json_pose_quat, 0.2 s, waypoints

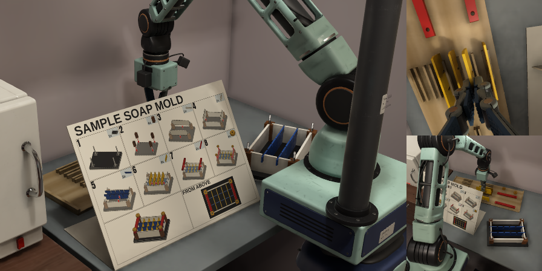R 569 13 102, 0 1 -100, -100 -7 0, 3. Base. Camera -543 996 796, 62 -65 -43, -71 -70 3
{"arm": {"position": [0.569, 0.013, 0.102], "rotation": [0.003, -0.732, 0.681, 0.001], "gripper": 0.003}, "base": [0.000, 0.000, 0.000]}

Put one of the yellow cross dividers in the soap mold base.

{"arm": {"position": [0.565, -0.002, 0.145], "rotation": [0.001, -0.761, 0.648, 0.005], "gripper": 0.000}}
